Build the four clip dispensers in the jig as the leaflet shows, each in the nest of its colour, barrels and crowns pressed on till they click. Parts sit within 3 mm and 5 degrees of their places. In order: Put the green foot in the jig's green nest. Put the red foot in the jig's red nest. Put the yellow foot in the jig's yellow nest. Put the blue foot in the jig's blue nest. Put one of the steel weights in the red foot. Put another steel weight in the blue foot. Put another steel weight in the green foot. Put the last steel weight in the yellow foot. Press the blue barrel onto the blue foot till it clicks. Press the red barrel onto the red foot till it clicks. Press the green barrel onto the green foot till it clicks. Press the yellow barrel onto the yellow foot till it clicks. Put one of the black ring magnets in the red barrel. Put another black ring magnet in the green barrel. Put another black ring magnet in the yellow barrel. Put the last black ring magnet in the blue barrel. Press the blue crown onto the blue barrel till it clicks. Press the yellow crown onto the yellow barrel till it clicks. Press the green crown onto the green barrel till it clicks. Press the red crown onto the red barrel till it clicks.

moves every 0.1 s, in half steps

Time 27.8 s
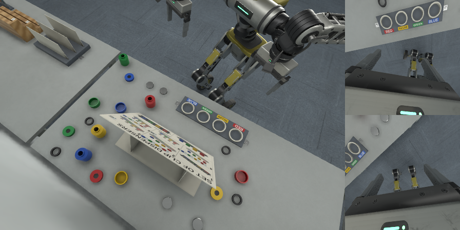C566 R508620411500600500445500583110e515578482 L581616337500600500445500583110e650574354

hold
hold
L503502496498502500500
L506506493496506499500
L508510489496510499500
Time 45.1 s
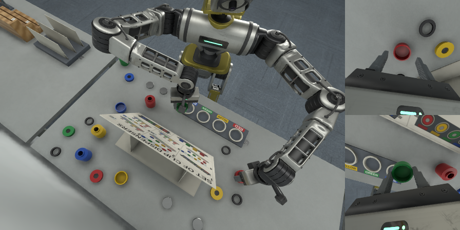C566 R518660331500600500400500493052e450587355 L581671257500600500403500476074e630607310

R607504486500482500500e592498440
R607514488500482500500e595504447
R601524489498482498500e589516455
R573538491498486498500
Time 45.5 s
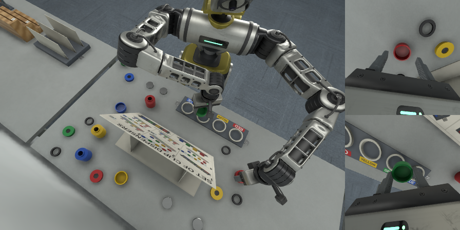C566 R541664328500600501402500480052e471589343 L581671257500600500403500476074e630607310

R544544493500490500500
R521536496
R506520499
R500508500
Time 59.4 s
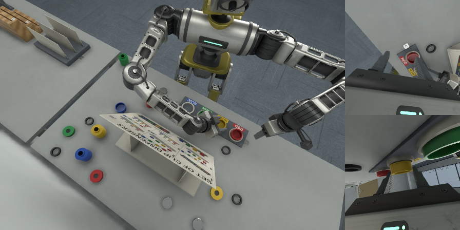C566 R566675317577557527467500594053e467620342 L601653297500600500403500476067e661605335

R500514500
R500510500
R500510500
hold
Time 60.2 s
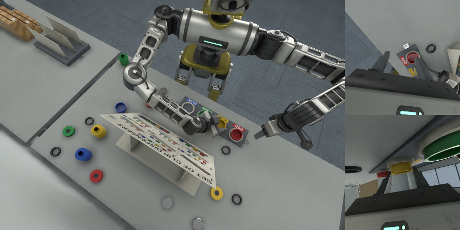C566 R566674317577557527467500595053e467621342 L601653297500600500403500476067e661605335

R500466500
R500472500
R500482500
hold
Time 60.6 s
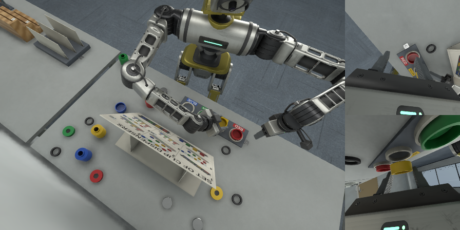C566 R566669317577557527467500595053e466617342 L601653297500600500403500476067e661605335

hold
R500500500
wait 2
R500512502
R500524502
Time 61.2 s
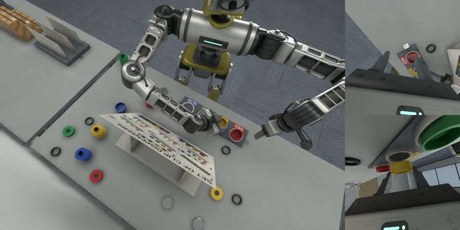C566 R566671318577557527467500594053e466618342 L601653297500600500403500476067e661605335

R500526502
R500522500
R500518500
R500514498
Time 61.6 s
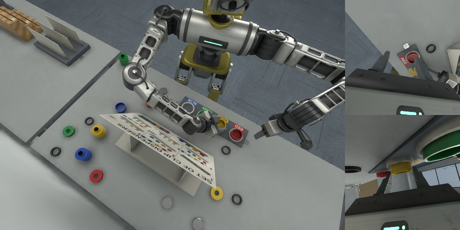C566 R566675318577557527467500595053e467621342 L601653297500600500403500476067e661605335

R502512500
R502510500e504498499
R500504500
hold
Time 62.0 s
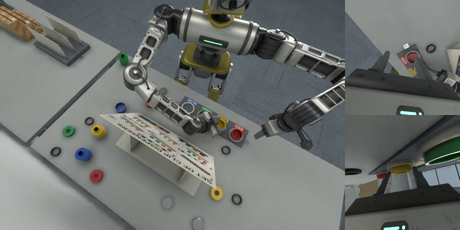C566 R566676317578557527467500595053e468621342 L601653297500600500403500476067e661604335

hold
hold
R500504500500500500514
hold
R500502500
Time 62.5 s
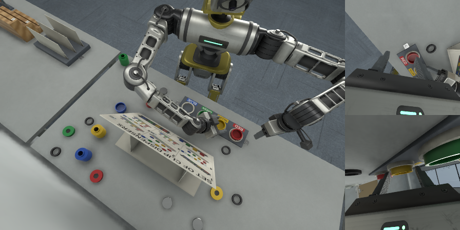C566 R566677317578557527467500595067e468622342 L601653297500600500403500476067e661604335

hold
R500494502
R496476501500500502500
R488454499499500506500
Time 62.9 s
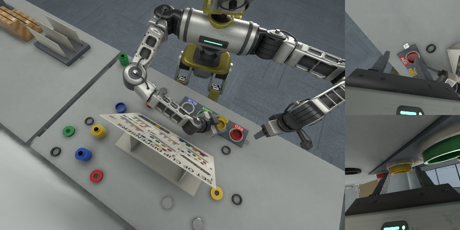C566 R566675318577558527467500595067e467620342 L601653297500600500403500476067e661604335

R457448501495498513500
R424456502492498521500
R407462505491498525500
R403464504493498525500e455430531
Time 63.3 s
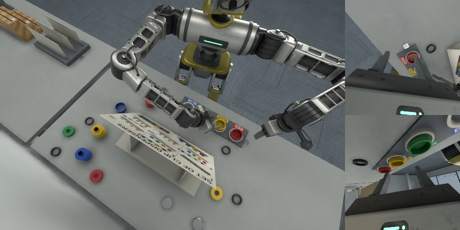C566 R554666318570567524467501594067e458606346 L601653297500600500403500476067e661604335

R403466504493496525500e458434536
R403466504491496525500e461436541
R401466504491496525500
R403468504493498523500
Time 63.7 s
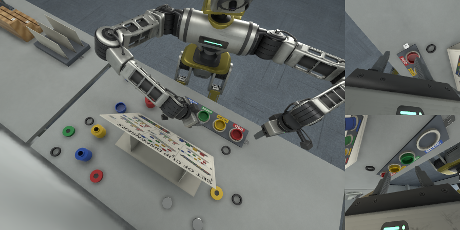C566 R531657319554582520465501594067e449592354 L601653297500600500403500476067e661605335

R418472503493498521500
R436478503494498517500
R461488502498498512500
R480494500499498506500
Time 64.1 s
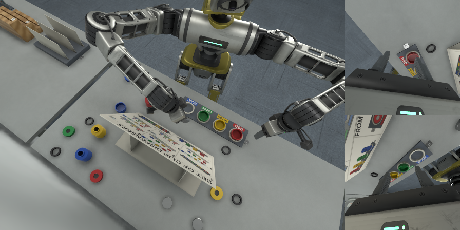C566 R517652320544588517464500593067e444586361 L601653297500600500403500476067e661605335

hold
hold
hold
B499500495
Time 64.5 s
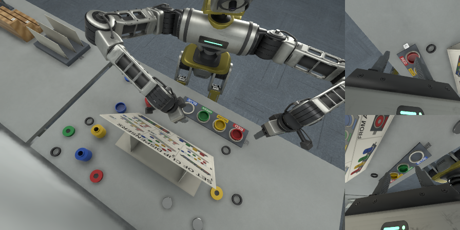C566 R516652320543589517463500593067e444586361 L600653297500600500403500476067e661605335

B498500482
R498500502 B495500463
L498500500 B493500448
B493500442
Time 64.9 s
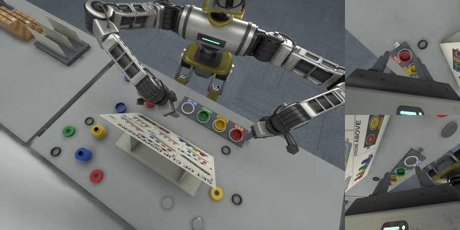C566 R506652327545589512475500597067e441586374 L587653294500600500401500488067e654605327

L498500500 B493501444
B494501453
B496500468
L502500500 B500500486
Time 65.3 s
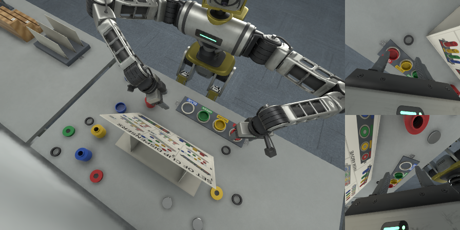C566 R497652335546589506487500599067e438586393 L574653292500600500400500500067e642605315

L502500498 B511500496
R502500498 B525500495
B535500491
B533500490
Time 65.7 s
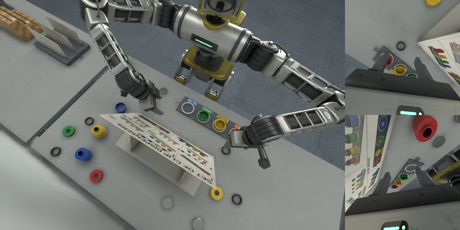C566 R490652327546589505489500599067e433586387 L566653282500600500400500502067e636605306

R500500500 B520500494
hold
L503498505
hold
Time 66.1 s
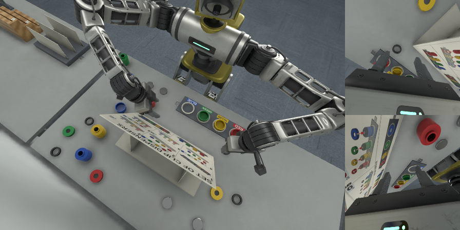C566 R488652325546589505489500599067e430586384 L564653280500600500400500503067e633605300

hold
hold
hold
R483508521499500506507 L505502487502490500495
R463518541499498512500 L508506473504480501500
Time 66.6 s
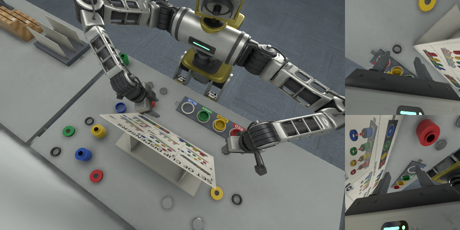C566 R488652325545589505489500599067e430586386 L564653280500600500400500502065e633605301

R443526557498498518500 L512508462506472501500
R427528564497498522500e478490567 L514510454508466500500
R412524557497498524500e479492569 L515510450508464502500
R401518542497498524500e482500564 L515510448508464502500
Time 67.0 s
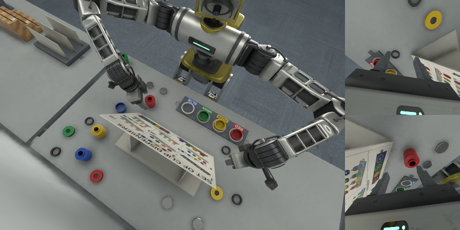C566 R472658339530595503488501599074e425585399 L567655269498600506403500476062e632605300

R395514525497498524500 L513510448508462502500
R392512510499498524500e486518536 L509512449507462504500
R393518492499498524500e491520514 L505512448505464503500
R402528479497498524500e495518497 L503512447505464503500
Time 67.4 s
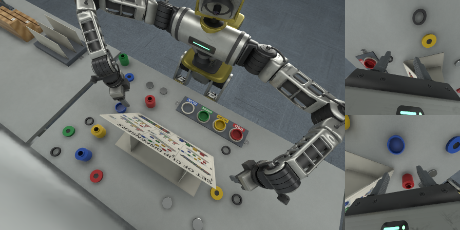C566 R449661341514599501486501599074e422588407 L569657258494599511413500450062e629606297

R432542482497498522500e495526487 L497510454505468503500
R464550488498498518500e495526483 L495506464504476503500
R485540495e496520489 L496504479502486502500
R496522497499500506500 L498502489500494502500
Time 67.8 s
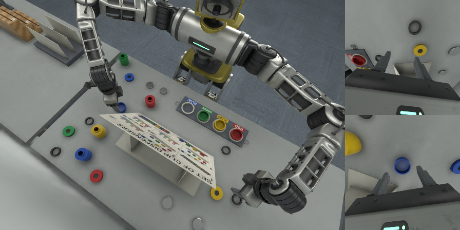C566 R439670339502600500485500599074e421593405 L569659250490599513424501436062e625606295

hold
hold
L500500500500500500500
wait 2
R500516500
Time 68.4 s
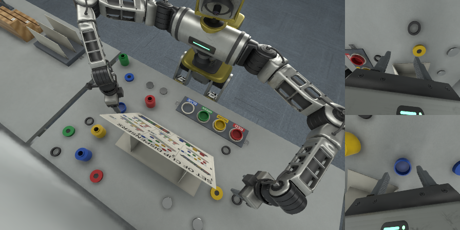C566 R439671339500600500485500599074e421593405 L569659250489599513425500434062e625606295

R500532502
R500538502
R500532500
R500520500
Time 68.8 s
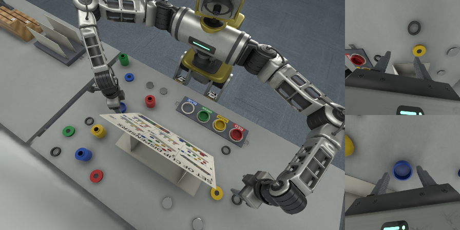C566 R439678339500600500485500599074e421596403 L569659250489599513425500434062e625606295

R500512500
hold
hold
R500500500500500500460
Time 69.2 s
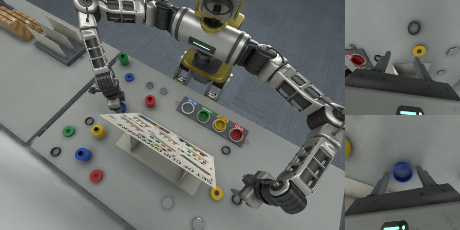C566 R439680339500600500485500599074e421597403 L569659250489599513424500434062e625606295

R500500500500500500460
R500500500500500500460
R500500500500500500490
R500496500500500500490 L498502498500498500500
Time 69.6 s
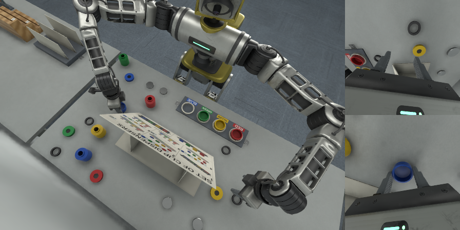C566 R439680339500600500485500599053e421597403 L569659250489599513425500434062e625606295

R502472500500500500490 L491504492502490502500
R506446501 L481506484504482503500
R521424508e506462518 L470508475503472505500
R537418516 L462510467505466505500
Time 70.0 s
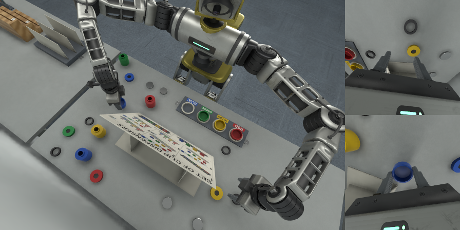C566 R442667340500600499485501599053e421592405 L564661245484598513436500423062e621606293

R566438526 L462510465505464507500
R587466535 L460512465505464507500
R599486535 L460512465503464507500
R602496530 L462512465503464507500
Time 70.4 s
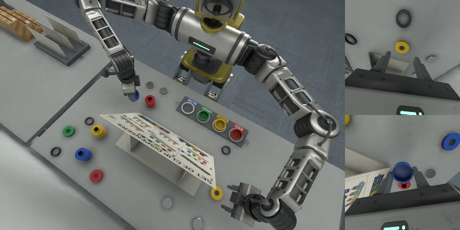C566 R461660347499600500485500599053e423586406 L555663238476597511459500409062e613608289

R606502522e521474449 L463510464502464509500
R607502515e530470435 L461512463502464509500
R609500509e539472422 L461512463500464508500
R608500502e546476416 L461510463500464508500
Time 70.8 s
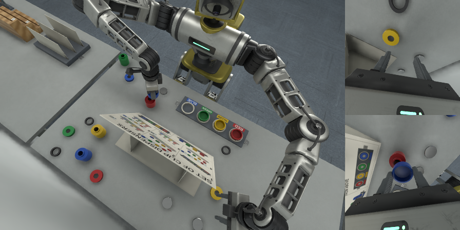C566 R484660350499600500485500599053e429580392 L547666230468595505486500401062e606610287

R609500496e558478410 L463510464500466508500
R608500490e568482410 L463512462498466508500
R606500482e578488412 L463510462498464508500
R605502475500498498500e583494417 L463510464498464508500
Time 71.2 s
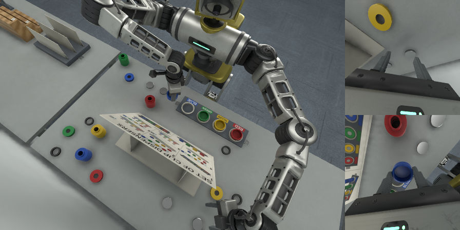C566 R507660347499600500485500599053e444576373 L539668222462593496512501401062e598611285

R603512469e586504422 L463510462498464508500
R594524469e584514432 L465512462496464507500
R567540475 L470510467497470505500
R538548486 L477506475497478505500
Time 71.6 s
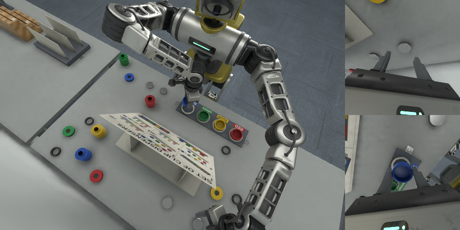C566 R525667341500600501484499599053e461579358 L532670214460590485536500407062e591613284

R516538493 L483502484497486504500
R505520497 L491502492500492502500
hold
R498502500
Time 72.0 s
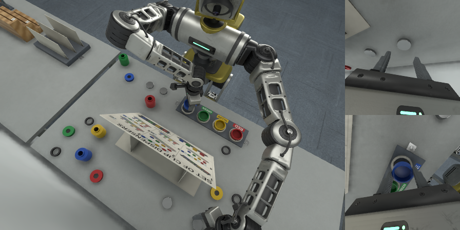C566 R526671341500600500484500599053e464582355 L530671213460590483540500409062e588614284

hold
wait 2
R498512498 L500520500
R497524495 L498538500498500500500
R497526495 L498544500
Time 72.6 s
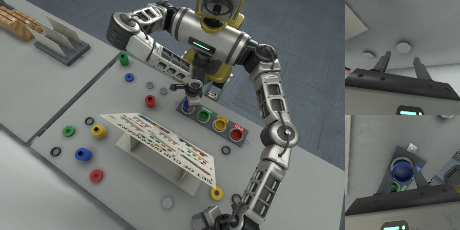C566 R525673340500600500484500599053e464583355 L530675213460590482541500409062e588616284

R498522500 L498536502
R500518502 L500526502
R500514500 L500514500
R500510500
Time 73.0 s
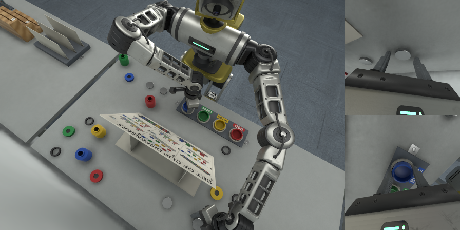C566 R525677340500600500484500599053e465585353 L530680213460590482540500409062e587619285

R500510500 L500502500
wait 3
R500500500
hold
hold
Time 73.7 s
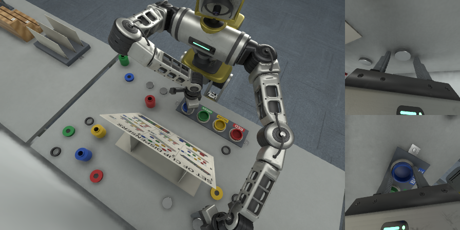C566 R525678340500600500484500599053e465586353 L530681213460590482540500409062e587619285

hold
R500500500500500500514 L500500500500500500460
L500500500500500500460
L500500500500500500460
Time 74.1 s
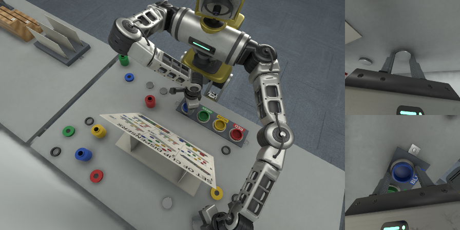C566 R525678340500600500484500599067e465586353 L530681213460590482540499409040e587619285

L500500500500500500490
R498490500 L502494502500502500490
R494468499500500498500 L508476510500508500490
R478452497502498492500 L522464523500516500500
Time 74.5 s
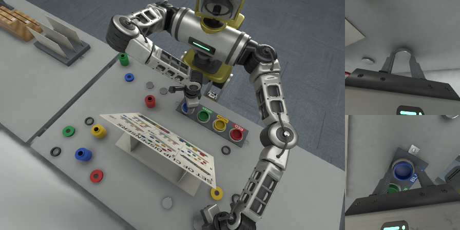C566 R524674340502600500484500599067e463584354 L531677214459590483537499407040e589618285

R444450494503494484500 L539468539500526500500
R416454490505492478500 L552480552500534500500
R406460488505490477500 L557486559502538500500
R404464488505490477500 L557488561502538500500
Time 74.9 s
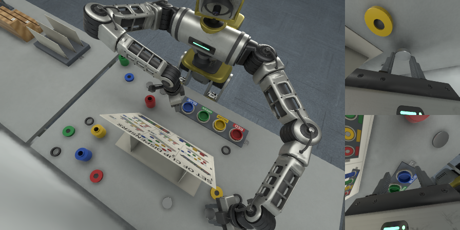C566 R506664338517598504478500598067e442586369 L542673225457590494513499401040e605615287

R404464488507490477500 L556490563502538500500
R402464488507490477500 L554490565500538500500
R404464488507490477500e455524568 L551490566500538500500
R410466489507492479500 L549492570502538500500
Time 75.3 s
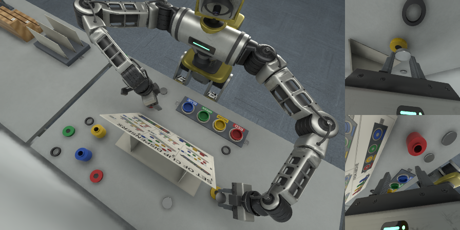C566 R485656335534593510471500596067e427593387 L554671239457590505485499401040e620614292

R424472490506492483500 L548492572502538498500
R444480492504494489500 L546492571502536498500
R468486495501496494500 L544490573502538500500
R486494499 L544490575502538500500
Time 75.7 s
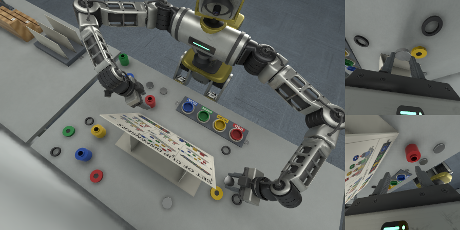C566 R475652334541590513468501595067e424596392 L564669255460590518458499409040e631614299

R494500499500500500500 L541490576500538500500
L537492577500538500500
R500500500502500500500 L535492577502538500500
L535490577502538500500
